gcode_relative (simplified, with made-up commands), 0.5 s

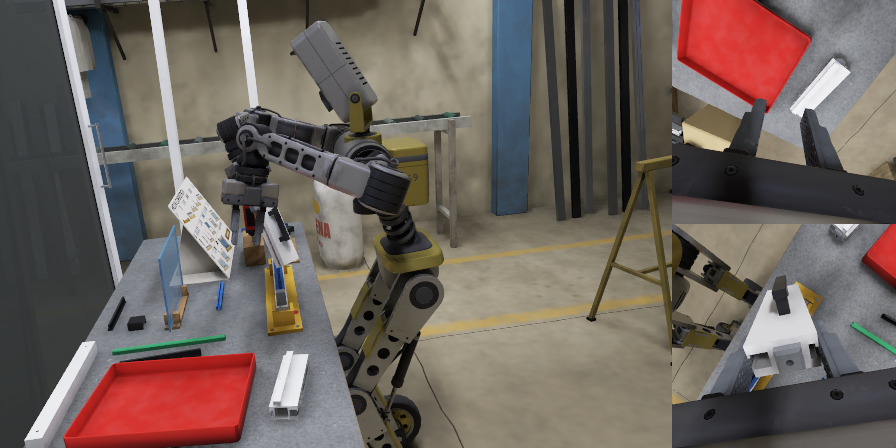R 331 108 1056, -29 31 -91, 70 71 2, 56. L 364 402 1063, 21 14 -97, -96 -16 -23, 36. Base. Camera 282 1525 1436, -9 -95 -31, -99 12 -8

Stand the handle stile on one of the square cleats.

T1 G91 G1 X-8.4 Y21.1 Z-10.1 A-6.8 B-6.9 C18.1 S46.2
